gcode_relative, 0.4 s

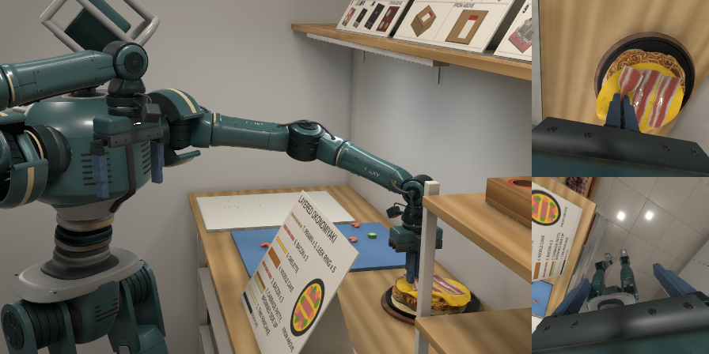R 324 -141 398, 0 0 -100, 0 -100 0, 110. L 562 472 85, -1 0 -100, 60 80 0, 3. Base. Camera 1221 -893 711, -60 76 -25, 78 62 0

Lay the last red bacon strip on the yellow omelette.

T2 G91 G1 X2.4 Y-0.5 Z-11.8 A-0.4 B-0.1 C0.0 S42.3
